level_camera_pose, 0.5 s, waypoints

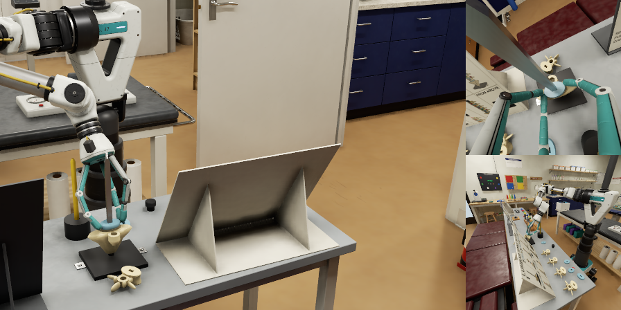R -238 745 1317, 38 82 -44, -81 52 26, 32, tips 0 -6 200, 47 28 200, -4 4 199. Base. Camera 849, 1 40 92, 100 -4 0
R440686579538582456419552526032t500500500i500500500m500500500 B500500500

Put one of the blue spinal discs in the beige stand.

R440687579538582456419552526028t500499500i502501500m502501499
